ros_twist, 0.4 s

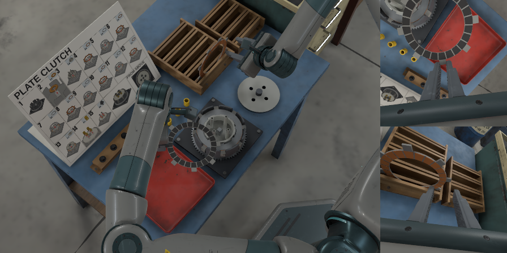R 645 -210 894, 71 -26 -65, 1 -93 38, 42. L 592 206 940, 0 0 -100, -69 72 0, 13. Camera 191 574 2140, 28 -34 -90, -77 -63 0

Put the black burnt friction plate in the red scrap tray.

right_twist: {linear: {x: 0.000, y: 0.001, z: 0.000}, angular: {x: 0.00, y: 0.00, z: 0.00}}
right_gripper: {position: 0.042}
left_twist: {linear: {x: 0.018, y: 0.174, z: -0.121}, angular: {x: 0.00, y: 0.02, z: -0.04}}
left_gripper: {position: 0.004}
